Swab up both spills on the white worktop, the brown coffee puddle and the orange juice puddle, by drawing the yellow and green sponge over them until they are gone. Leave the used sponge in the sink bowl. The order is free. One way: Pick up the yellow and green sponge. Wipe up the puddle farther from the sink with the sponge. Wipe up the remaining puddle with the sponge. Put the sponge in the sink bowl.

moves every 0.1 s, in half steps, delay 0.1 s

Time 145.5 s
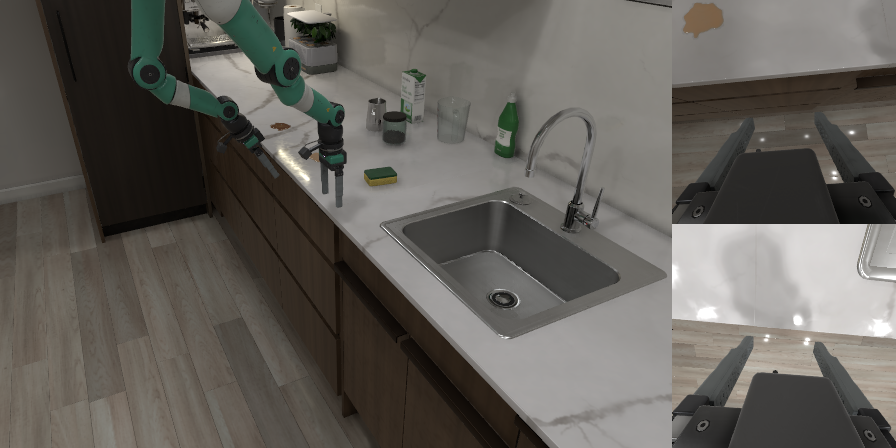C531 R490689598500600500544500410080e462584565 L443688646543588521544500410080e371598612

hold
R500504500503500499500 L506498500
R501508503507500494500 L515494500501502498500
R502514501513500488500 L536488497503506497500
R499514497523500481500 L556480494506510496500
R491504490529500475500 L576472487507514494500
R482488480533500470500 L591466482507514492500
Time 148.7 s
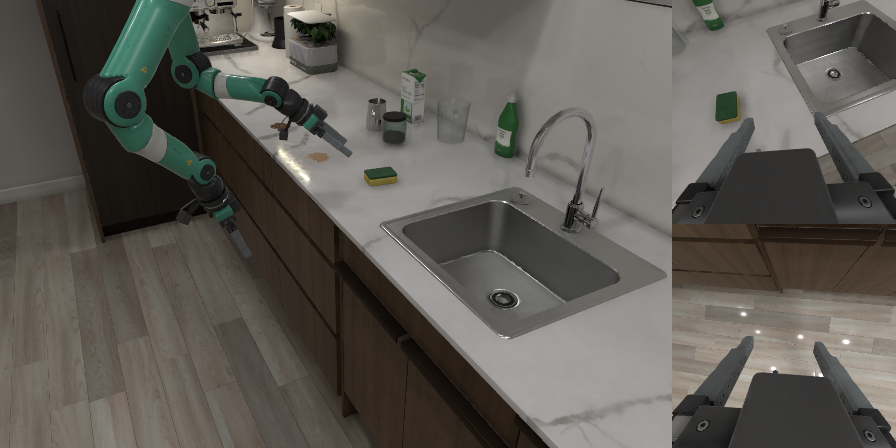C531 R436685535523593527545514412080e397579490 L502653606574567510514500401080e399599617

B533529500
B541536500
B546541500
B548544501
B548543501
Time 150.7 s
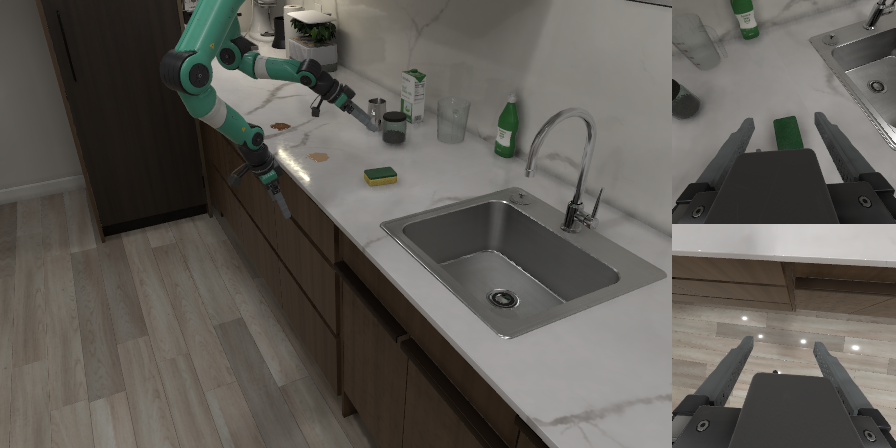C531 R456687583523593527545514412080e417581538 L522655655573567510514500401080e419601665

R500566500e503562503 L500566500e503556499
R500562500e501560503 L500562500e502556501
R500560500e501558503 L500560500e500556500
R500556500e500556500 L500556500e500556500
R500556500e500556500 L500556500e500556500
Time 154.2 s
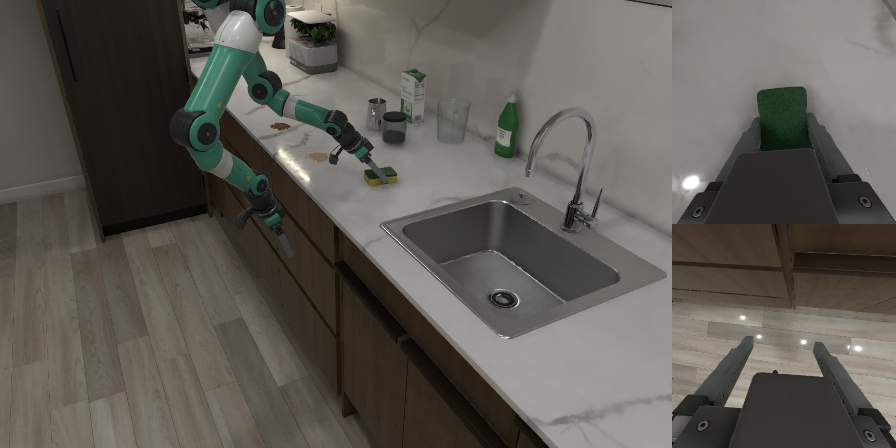C531 R456718583523593527545514412080e417611538 L531699656559579517527500404055e441625659

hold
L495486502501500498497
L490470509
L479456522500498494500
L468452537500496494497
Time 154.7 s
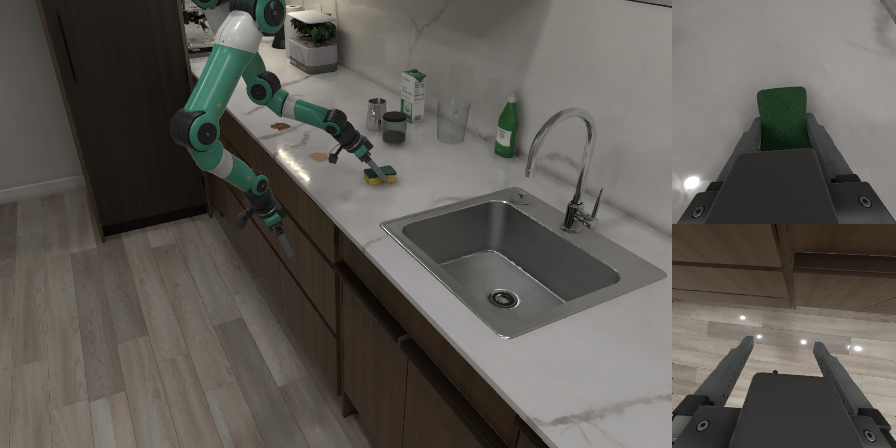C531 R456718583523593527545514412080e417611538 L530697656559579517527500404054e439626660

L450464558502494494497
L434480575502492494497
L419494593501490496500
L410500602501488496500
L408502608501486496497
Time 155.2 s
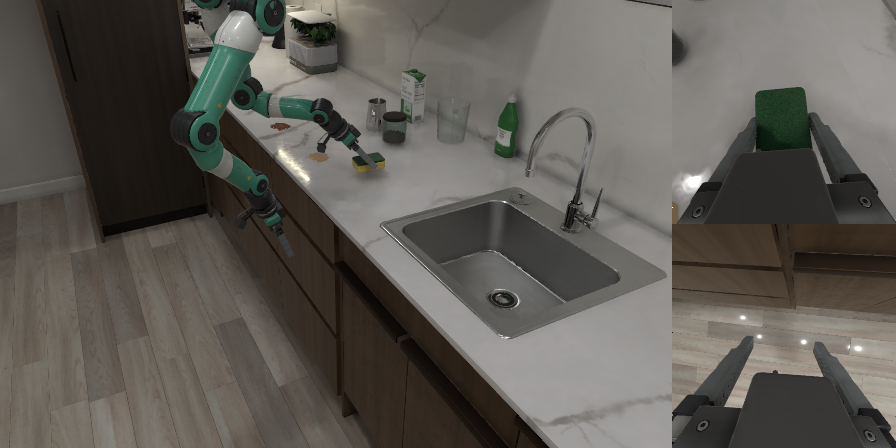C531 R456718583523593527545514412080e417611538 L520691668562576520531500405064e424631665

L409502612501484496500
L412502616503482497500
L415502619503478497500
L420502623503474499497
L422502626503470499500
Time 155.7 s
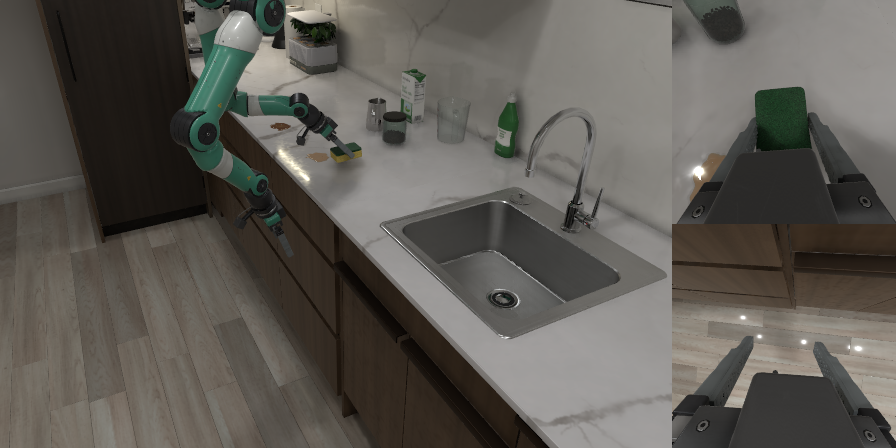C531 R456718583523593527545514412080e417611538 L502691690561575527541499409062e405633668

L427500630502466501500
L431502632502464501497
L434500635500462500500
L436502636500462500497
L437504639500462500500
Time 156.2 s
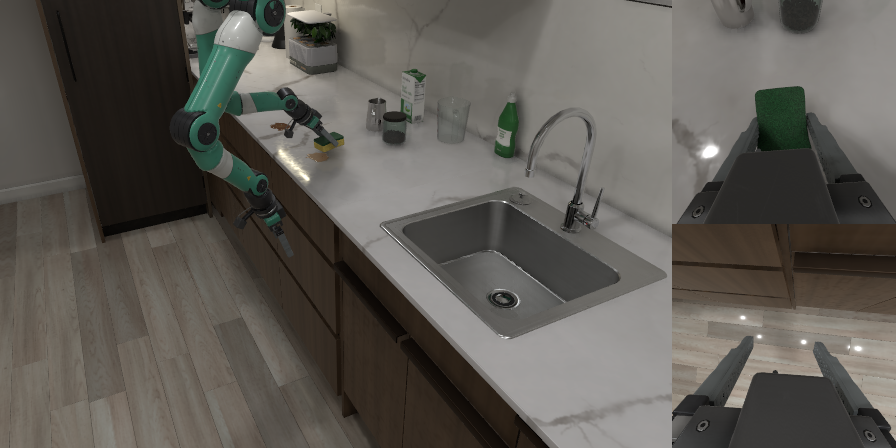C531 R456718583523593527545514412080e417611538 L487691716554575539560499420059e401633665

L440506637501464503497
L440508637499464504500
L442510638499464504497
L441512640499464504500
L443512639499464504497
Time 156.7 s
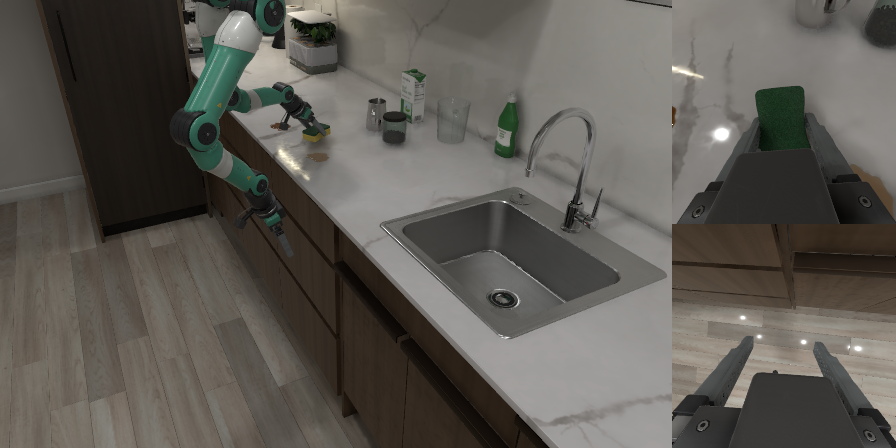C531 R456718583523593527545514412080e417611538 L475693743542575551578499437055e408633669

L446510633499466504500
L452510623497468503500
L461508599497474501500
L472506573497480501497
L483502543499488502500
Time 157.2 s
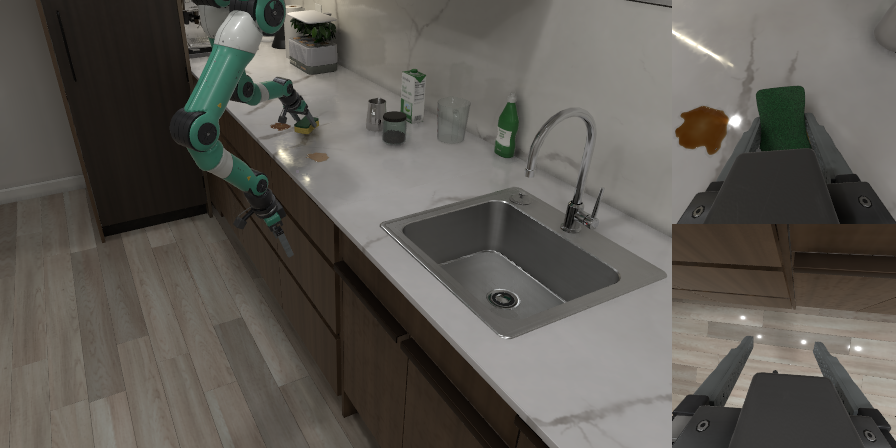C531 R456718583523593527545514412080e417611538 L465695769529577557590499456054e417631683

L492502520499494502497
hold
L499500502500498500497
hold
L500500500500500500497
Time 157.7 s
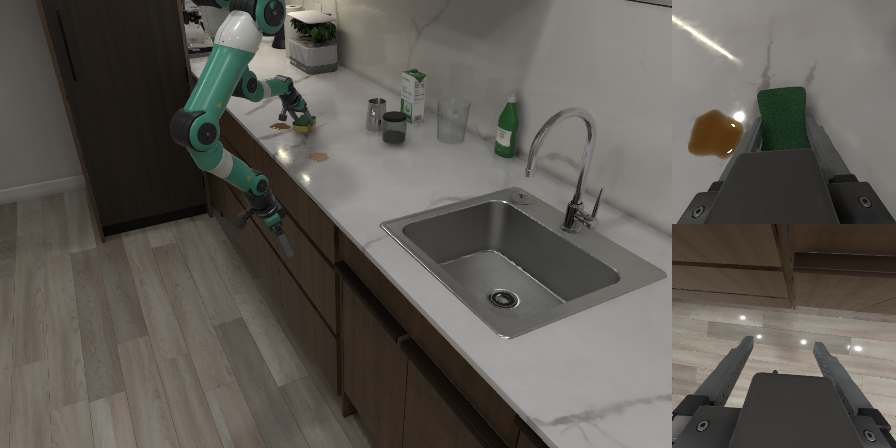C531 R456718583523593527545514412080e417611538 L462695774525577558592500461051e418630687

L493504502500500500500
L478512506499496502497
L456520513499492502500
L434526519497488503497
L418522524497486501500
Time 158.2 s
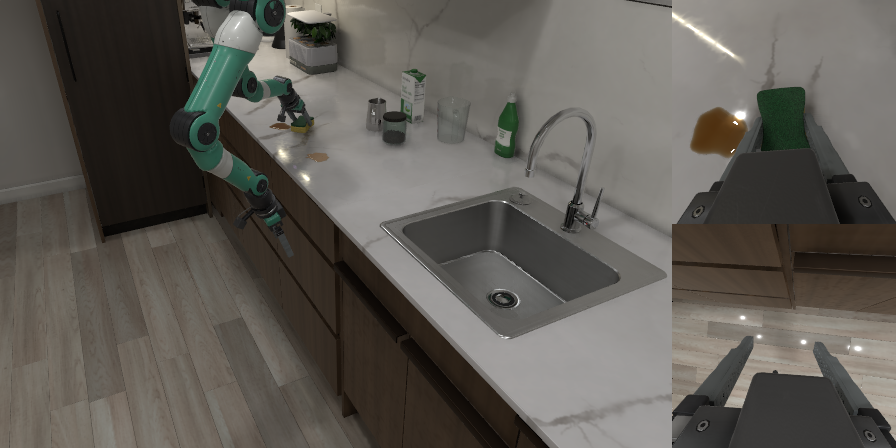C531 R456718583523593527545514412080e417611538 L460697775524578558593500462050e418630687

L404514527497484501497
L394508525499482502500
L387506525499480502500
L389504525499480502500
L393504527499482502500
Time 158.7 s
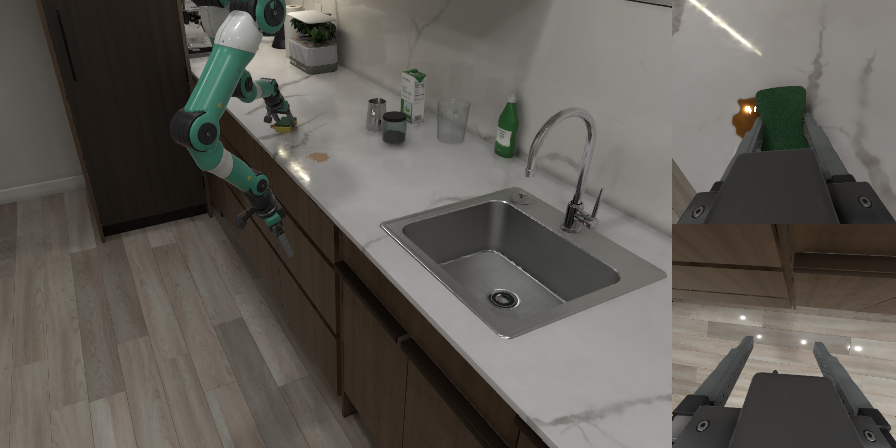C531 R456718583523593527545514412080e417611538 L441699780517578560596500472049e414630688

L411504530499484502500
L439502534499488502500
L477502536
L512502529499500502500
L545502516500506500500
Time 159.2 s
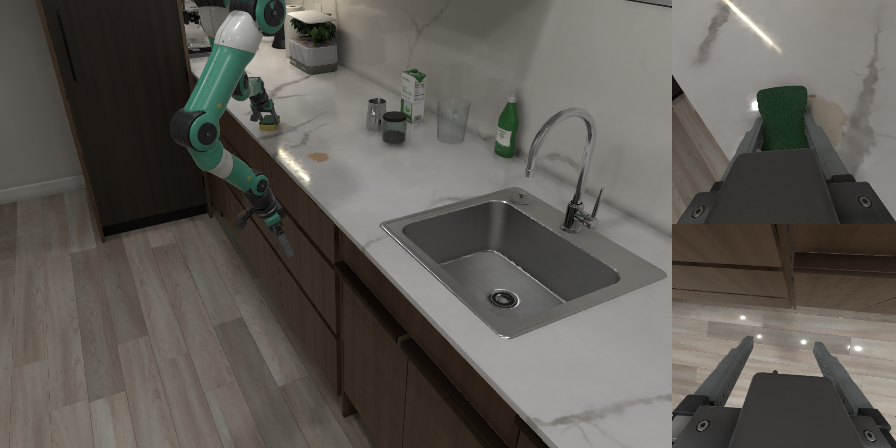C531 R456718583523593527545514412080e417611538 L426700786511579561598500482049e411629692

L577502496500512500500
L597502482500516500500
L610502472500520500500
L608498471500520500500
L603490472501518498500
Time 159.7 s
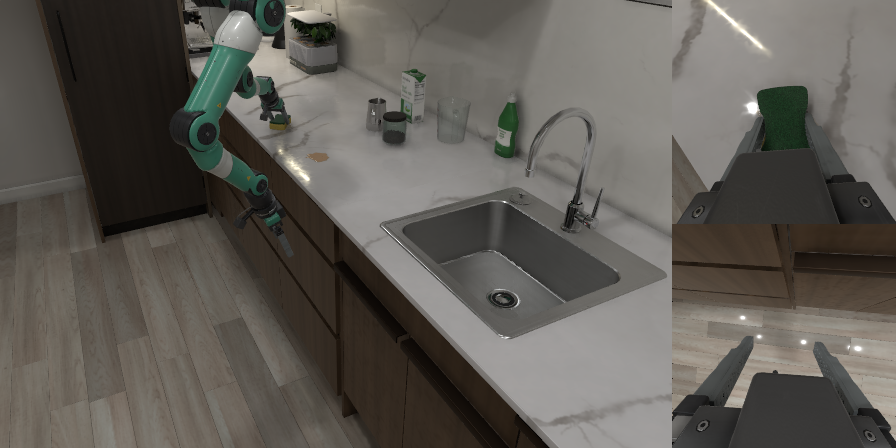C531 R456718583523593527545514412080e417611538 L439699787515578560597500475049e415628695

L593480472503516499500
L583468468505516498500
L568464453506518496500
L551468430506522496500
L534476402506528496500
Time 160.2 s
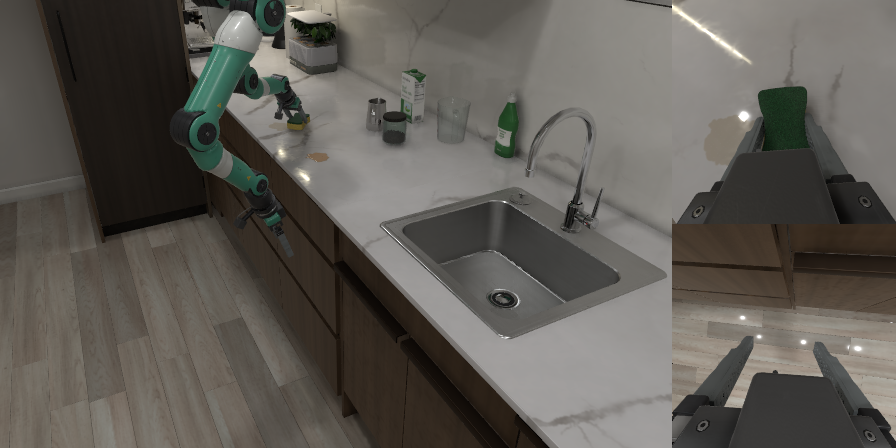C531 R456718583523593527545514412080e417611538 L457695780523577560593501464049e419629691

L523484376505532498500
L516492360503536499500
L513500352501538498497
L512508350498540499500
L510514349497542501500
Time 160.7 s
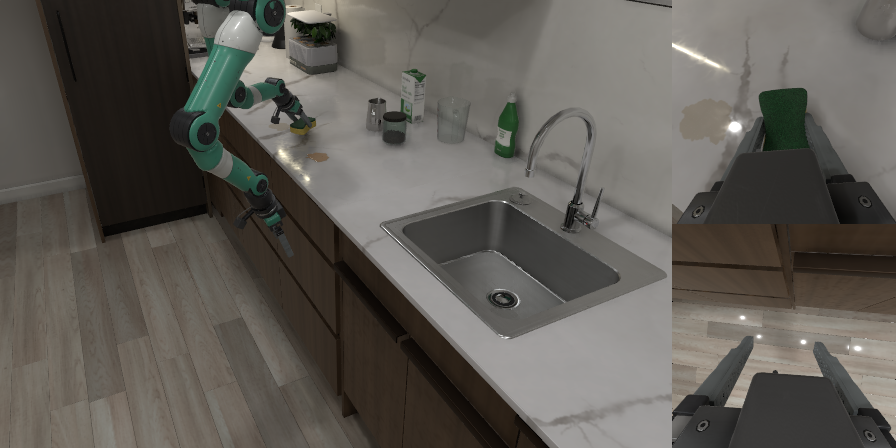C531 R456718583523593527545514412080e417611538 L462692757536575556584501445049e410633671

L513520352497542503500
L518528361494540504500
L527534377494534504500
L535536395494530504500
L542530405497526503500
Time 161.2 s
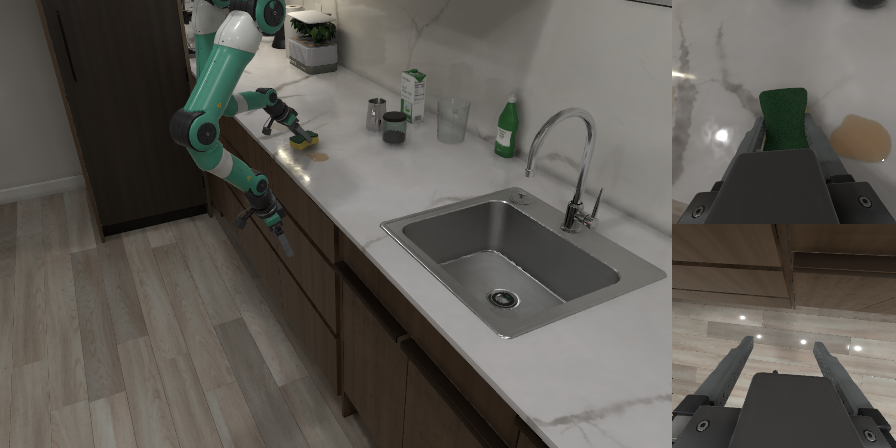C531 R456718583523593527545514412080e417611538 L465696728548577542566501425048e399632657

L546518404497526501500
L552508400497528501500
L554506396497530501500
L553504398497530501500
L551504404498528499500
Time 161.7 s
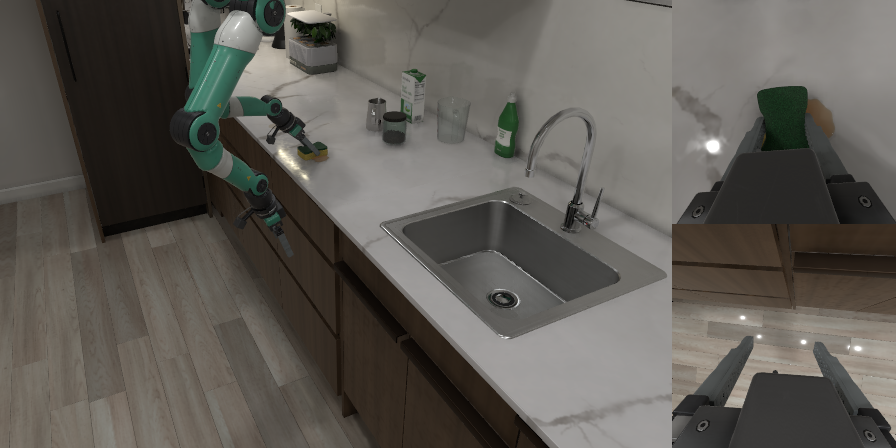C531 R456718583523593527545514412080e417611538 L475699709553578532550501414048e393631659

L545502423498522499500
L539502451498514499500
L521502489498504499500
L501502526498494499500
L479504558500486500500
